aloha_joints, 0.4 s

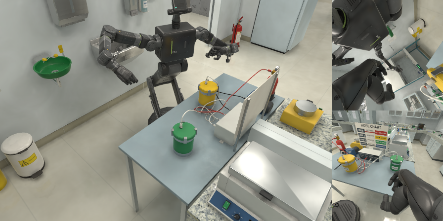R joints 0 114 -7 78 -18 71 147, 398 -472 310, -18 49 -85, 94 34 0, 15, tips 18 26 107, 17 68 108, 6 44 75, -10 40 66, -21 39 59. L joints 8 55 5 131 138 -60 -142, 325 136 301, 61 -79 -4, 79 61 -2, 15, tips 17 -26 106, 17 -68 107, 6 -43 74, -10 -40 66, -21 -39 60. Torso joints 279. Base. Camera 1627 -799 1126, -70 31 -64, 40 91 0
[0.146, 0.968, 0.093, 2.292, 2.400, -1.041, -2.471, 0.15, 0.017, -0.026, 0.106, 0.017, -0.068, 0.107, 0.006, -0.043, 0.074, -0.010, -0.040, 0.066, -0.021, -0.039, 0.060, -0.007, 1.988, -0.131, 1.360, -0.316, 1.245, 2.561, 0.16, 0.018, 0.026, 0.107, 0.017, 0.068, 0.108, 0.006, 0.044, 0.075, -0.010, 0.040, 0.066, -0.021, 0.039, 0.059, 0.279, 0.000, 0.000, 0.000]

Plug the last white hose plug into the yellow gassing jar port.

done
